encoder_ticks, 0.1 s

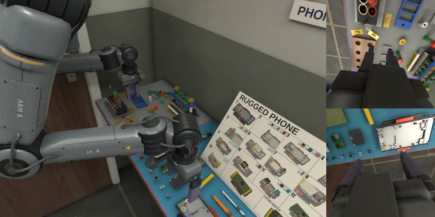R joints -29 -9 17 124 7 -94 -27, 239 -330 925, 0 0 -100, 0 -100 0, 94. L joints -17 9 -20 116 16 -98 95, 312 176 926, 0 0 -100, 100 0 0, 32. Torso joints 607. Base. Camera -1 -640 1497, 40 69 -60, 86 -51 -2
1715,1942,2243,3463,2129,982,1746,94,1858,2151,1819,3369,2235,935,3134,32,607,0,0,2048

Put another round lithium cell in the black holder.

1715,1941,2243,3463,2129,981,1746,94,1940,2119,1780,3274,2235,947,3162,32,607,0,0,2048
